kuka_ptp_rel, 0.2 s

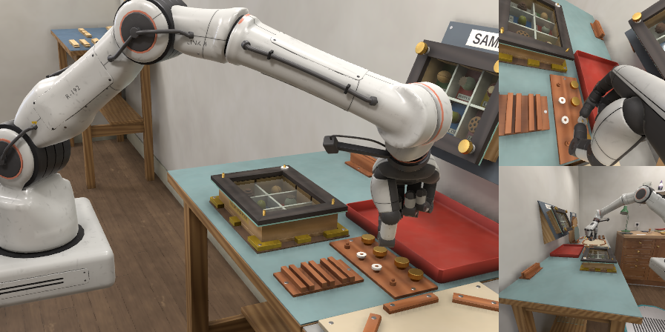R joints 44 43 66 9 95 -138, 608 -347 82, 1 -1 -100, 57 82 0, 3, tips 25 49 154, 26 83 156, 9 63 91, -14 60 82, -31 58 74. Torso joints 469. Base. Camera 13 -1145 555, 37 87 -33, 92 -39 1

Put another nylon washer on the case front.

PTP_REL {A1 -1.99, A2 -7.10, A3 11.10, A4 3.23, A5 -5.57, A6 1.29}
GRIP(0.1)
